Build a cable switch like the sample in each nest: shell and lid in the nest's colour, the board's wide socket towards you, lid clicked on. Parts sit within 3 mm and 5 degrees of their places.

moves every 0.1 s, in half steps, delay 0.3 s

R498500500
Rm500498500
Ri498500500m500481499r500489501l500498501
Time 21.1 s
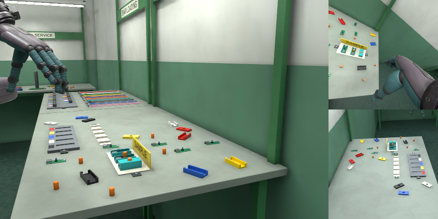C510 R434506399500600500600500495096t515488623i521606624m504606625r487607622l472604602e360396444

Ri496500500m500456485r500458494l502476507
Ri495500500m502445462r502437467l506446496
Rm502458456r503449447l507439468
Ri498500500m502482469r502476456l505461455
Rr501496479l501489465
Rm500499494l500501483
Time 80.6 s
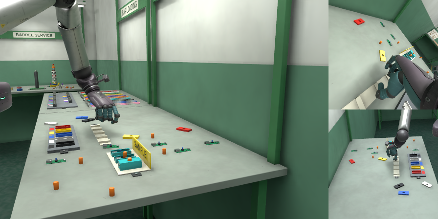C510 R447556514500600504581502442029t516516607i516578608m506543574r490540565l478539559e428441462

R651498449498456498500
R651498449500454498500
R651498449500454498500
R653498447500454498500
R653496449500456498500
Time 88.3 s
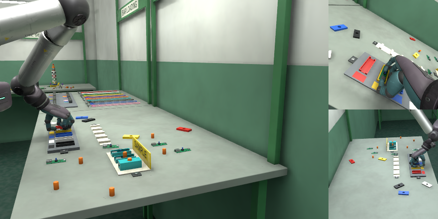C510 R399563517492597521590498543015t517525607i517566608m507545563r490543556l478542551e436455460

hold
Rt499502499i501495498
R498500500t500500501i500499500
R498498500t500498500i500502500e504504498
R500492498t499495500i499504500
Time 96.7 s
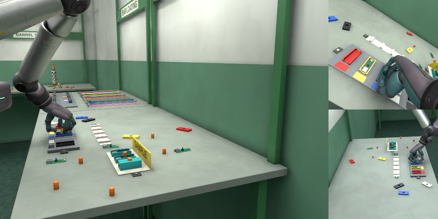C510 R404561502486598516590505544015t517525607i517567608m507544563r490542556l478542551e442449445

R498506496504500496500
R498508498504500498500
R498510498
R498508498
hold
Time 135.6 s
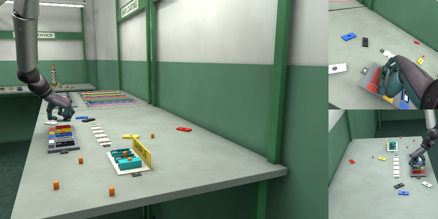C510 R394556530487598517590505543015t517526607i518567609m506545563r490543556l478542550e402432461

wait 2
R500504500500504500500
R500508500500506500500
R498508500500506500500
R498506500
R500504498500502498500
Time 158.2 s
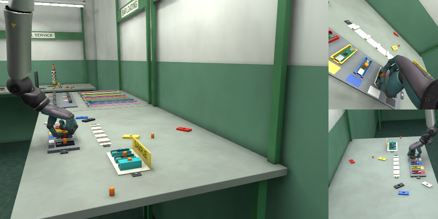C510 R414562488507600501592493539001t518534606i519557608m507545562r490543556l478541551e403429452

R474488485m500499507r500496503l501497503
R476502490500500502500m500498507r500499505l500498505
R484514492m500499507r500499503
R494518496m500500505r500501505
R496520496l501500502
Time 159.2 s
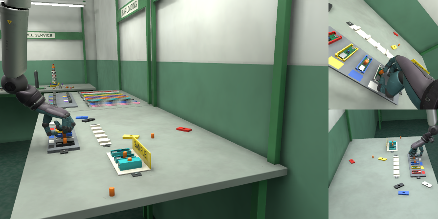C510 R411560486506600503592493539007t518530606i518562605m507543573r490541564l479539557e403427449

R492520494i498504508
R490506494i498505509
R488490494i498505510
R490482494i498506509
R494482496i498506507
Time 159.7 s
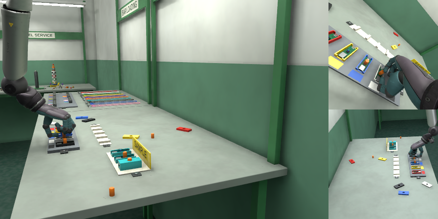C510 R411561486507600503592492539006t518530606i519561603m507543573r490540565l479539559e405429450

R498486498
Ri500502501
R498496498i501497496
Ri501496494m500500501r500500501
hold
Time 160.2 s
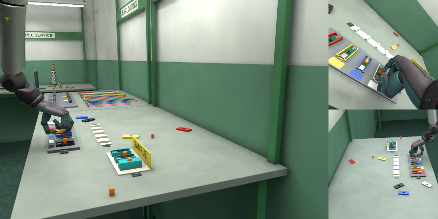C510 R410558485505600502592494539009t518530606i516567614m507543573r490540565l479539559e401425449

R500498496t499495501i500504498
R506492486t499495500
R519484468
R541486437
R562492407500498500500
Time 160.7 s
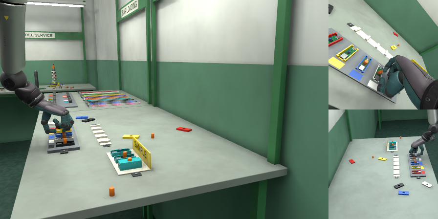C510 R410557485505600502592495539008t518530606i518563608m507543574r490540566l479539559e400424448

R578496384
R585498372500496500500e503496364
R587498368
R587500366500496500500
R587500366
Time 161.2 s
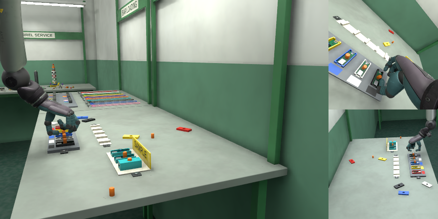C510 R420555471505600502591495540015t517526606i517568608m507543574r490540566l479539559e400421434

R587500366500498500500
R587498368500498500500
R587498368500498500500
R587498368500496500500
R589498366
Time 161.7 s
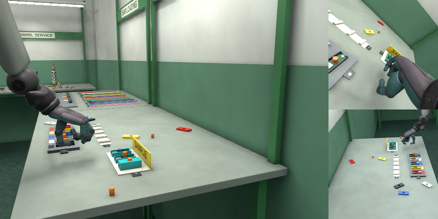C510 R440556442504600502590495542015t517526606i517568608m507543574r490540566l479539559e397422404

R589498366
R587498366500498498500
R583502374
R572510385
R550524421
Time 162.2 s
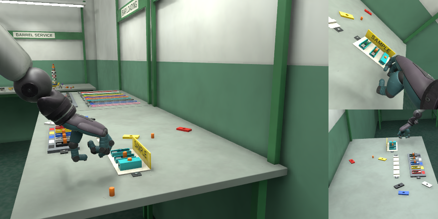C510 R460556413503600502589496545015t517526606i517568608m507543574r490540566l479539559e386436371

R527534459
R510528488
hold
hold
R498500502
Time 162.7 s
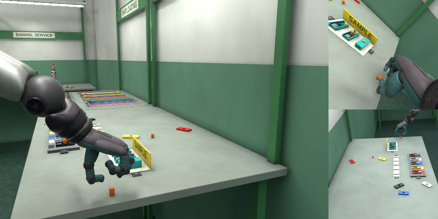C510 R474559391504600503589495545015t517526606i517568608m507543574r490540566l479539559e379459354

hold
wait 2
R498498504
hold
R498498504
hold
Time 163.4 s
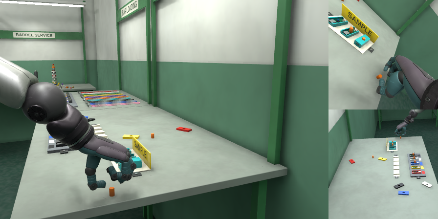C510 R475561391504600502589495545015t517526606i517568608m507543574r490540566l479539559e380461354

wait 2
R498510502t500505501i500495500
R498522502
R498526502i501495500
R498522502i501495500
R498514500i501495500
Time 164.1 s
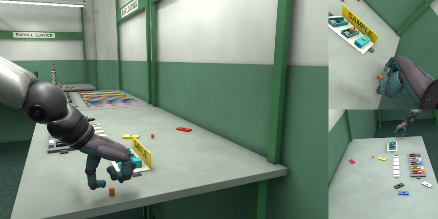C510 R475562391504600502589495545014t517526606i517567608m507543574r490540566l479539559e380461354

Rt500502499i500495500
R498502500t500503499i500495499
Rt500504500i500495500
Ri500497500
R498496502t501505497i501495497m500500499r500500499l500500499
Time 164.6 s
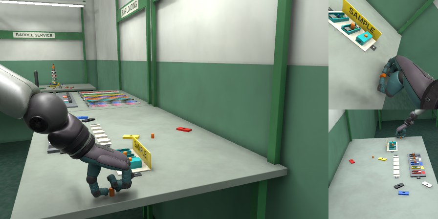C510 R475566391504600502589495545005t517531607i518559608m507543574r490540566l479539559e381464354

R496476502t502511493i503489492m500500497r500500497l500500498
R494452510t502516490i503485489l501500497
R475432539t502515491m500500497r500500497
R454432579t503516491i499484490m500500497r500500497l501501497
R434452615500502500500m500500497
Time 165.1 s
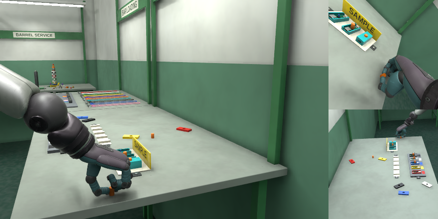C510 R475565391504600502589495545001t517534606i520556608m507543573r490540565l479539558e381463354

R423476636m500500497r500500497l500500498
R417492644500504502500m500500497r500500497l500500498
R415498644
R415498642m500500497r500501497l500501498e558416675
R415498640500504500500e544438669
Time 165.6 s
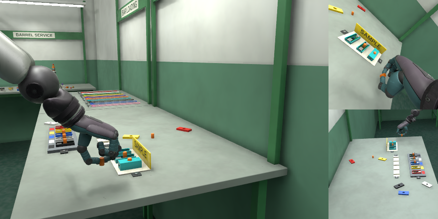C510 R465554409504600502589495544000t517534606i519556608m507543568r491540561l479540555e384440367

R415498642e535456665
R415498642m500501498r499501499l500501499e523468661
R415498642498502500500e513478656
R413498642
R413498642498504500500t502515492i503485490m500501499r500502499l500501499
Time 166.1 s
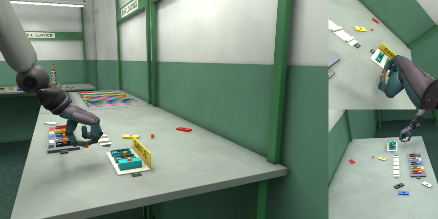C510 R446554441504600503591495542000t517534606i519556608m507543564r491541557l479540552e397421404

R413500644t503516491i504484489
R415500642
R415500644500502500500
R413498642
R413498642502504500500e448510613
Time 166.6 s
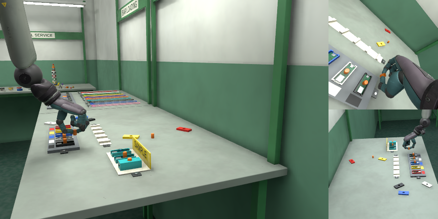C510 R428554473504600501592496540001t517534606i519556608m507545562r490543556l478542551e397418439

R415502636t502515491i503485490
R423506624t502516491i504484489
R444518589500502502500
R467528551
R486526520500502500500t502515492i503485490
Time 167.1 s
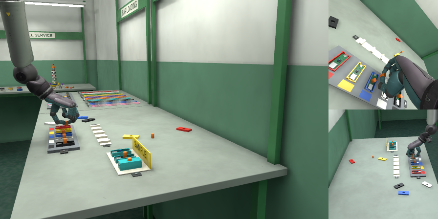C510 R411554502505600502592495539001t518534606i519556608m507545562r490543556l478542550e386419466

Rt501511494i502489493
Rt501507496i502492495
hold
Ri498492495
Ri500491495
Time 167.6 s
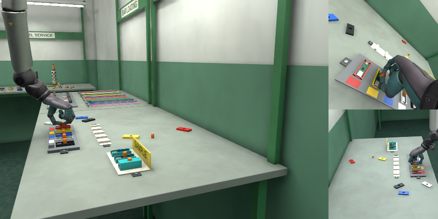C510 R402558517504600501593496537001t518534606i519556608m507545562r490543556l478542550e383424476

Rt502508496
R498498496
Ri501490494
R498498496t501509496
hold
